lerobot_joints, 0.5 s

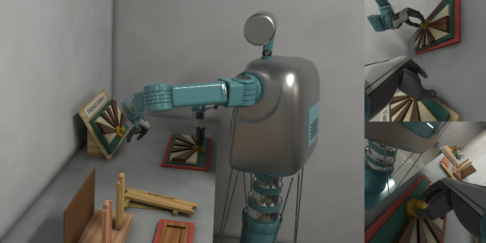R joints 57 29 -68 107 83 -75 -51, 351 -29 821, 0 -1 -100, -47 88 -1, 24, tips 14 26 125, 24 65 126, 6 64 126. L joints 98 55 -111 96 117 -33 -91, 542 220 863, 48 -2 -88, 19 98 8, 26, tips 15 -18 124, 15 -75 126, 7 -44 74. Torso joints 273. Base. Camera -403 1533 1529, 45 -83 -34, -86 -50 7
{"right_j1.pos": 56.7, "right_j2.pos": 28.7, "right_j3.pos": -68.2, "right_j4.pos": 106.8, "right_j5.pos": 82.9, "right_j6.pos": -74.6, "right_j7.pos": -51.4, "right_grip.pos": 25, "right_thumb_x.pos": 14.2, "right_thumb_y.pos": 25.5, "right_thumb_z.pos": 124.9, "right_index_x.pos": 24.3, "right_index_y.pos": 64.9, "right_index_z.pos": 125.8, "right_middle_x.pos": 6.4, "right_middle_y.pos": 64.4, "right_middle_z.pos": 126.0, "left_j1.pos": 97.6, "left_j2.pos": 55.1, "left_j3.pos": -111.3, "left_j4.pos": 96.0, "left_j5.pos": 117.1, "left_j6.pos": -32.8, "left_j7.pos": -90.9, "left_grip.pos": 27, "left_thumb_x.pos": 15.2, "left_thumb_y.pos": -18.4, "left_thumb_z.pos": 124.4, "left_index_x.pos": 15.3, "left_index_y.pos": -75.1, "left_index_z.pos": 125.6, "left_middle_x.pos": 6.6, "left_middle_y.pos": -43.7, "left_middle_z.pos": 74.2, "t1.pos": 272.7, "forward.pos": 0.0, "left.pos": 0.0, "turn_left.pos": 0.0}

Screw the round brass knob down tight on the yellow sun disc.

{"right_j1.pos": 38.4, "right_j2.pos": 31.9, "right_j3.pos": -62.5, "right_j4.pos": 129.9, "right_j5.pos": 29.5, "right_j6.pos": -75.4, "right_j7.pos": 22.1, "right_grip.pos": 7, "right_thumb_x.pos": 16.3, "right_thumb_y.pos": 41.8, "right_thumb_z.pos": 120.7, "right_index_x.pos": 23.2, "right_index_y.pos": 56.6, "right_index_z.pos": 123.6, "right_middle_x.pos": 6.4, "right_middle_y.pos": 60.0, "right_middle_z.pos": 123.5, "left_j1.pos": 97.8, "left_j2.pos": 55.2, "left_j3.pos": -111.3, "left_j4.pos": 96.1, "left_j5.pos": 117.0, "left_j6.pos": -32.8, "left_j7.pos": -90.7, "left_grip.pos": 27, "left_thumb_x.pos": 15.2, "left_thumb_y.pos": -18.1, "left_thumb_z.pos": 124.4, "left_index_x.pos": 15.3, "left_index_y.pos": -74.9, "left_index_z.pos": 125.6, "left_middle_x.pos": 6.6, "left_middle_y.pos": -43.8, "left_middle_z.pos": 73.6, "t1.pos": 272.0, "forward.pos": 0.0, "left.pos": 0.0, "turn_left.pos": 0.0}
